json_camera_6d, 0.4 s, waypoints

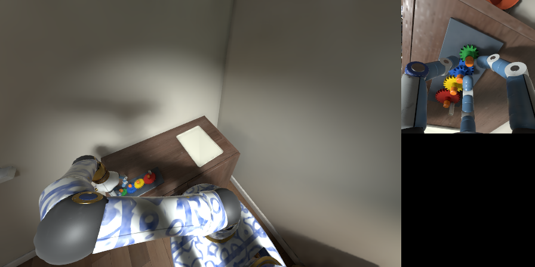R -405 276 663, 0 65 76, -43 -69 58, 31, tips 0 -24 146, 20 11 146, -20 11 146. Base. Camera 755, 0 -66 -75
{"arm": {"position": [-0.405, 0.276, 0.663], "rotation": [-0.901, 0.329, -0.283, -0.434, -0.688, 0.581], "gripper": 0.031, "thumb": [0.000, -0.024, 0.146], "index": [0.020, 0.011, 0.146], "middle": [-0.020, 0.011, 0.146]}, "base": [0.000, 0.000, 0.000]}

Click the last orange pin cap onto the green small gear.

{"arm": {"position": [-0.393, 0.236, 0.605], "rotation": [-0.901, 0.331, -0.281, -0.434, -0.687, 0.582], "gripper": 0.060, "thumb": [0.000, -0.038, 0.147], "index": [0.033, 0.019, 0.147], "middle": [-0.033, 0.019, 0.147]}, "base": [0.000, 0.000, 0.000]}
